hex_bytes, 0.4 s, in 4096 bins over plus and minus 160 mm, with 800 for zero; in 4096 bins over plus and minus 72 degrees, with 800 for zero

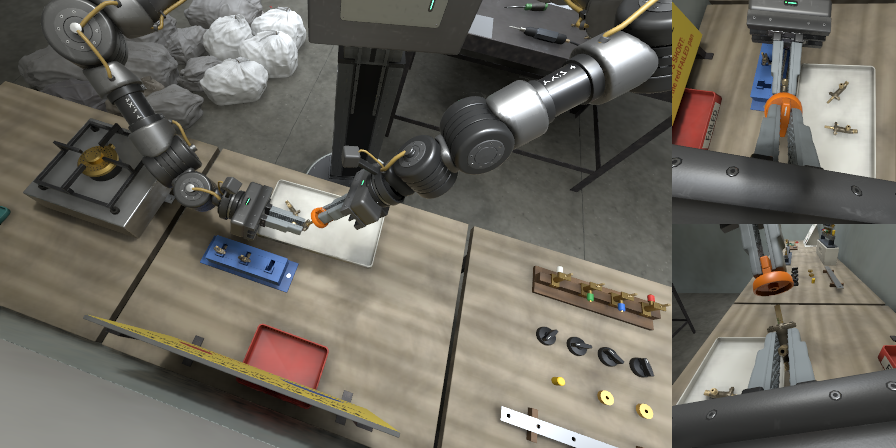R -47 590 276, 95 17 -25, -21 -20 -96, 10. L 12 532 276, -68 73 -1, 31 30 90, 10. Base. Camera 1562, 5 90 43, 100 -5 0

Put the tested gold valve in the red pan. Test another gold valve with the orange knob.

800800800800800800FFF80B7FD63E7F98047F6FFF800800800
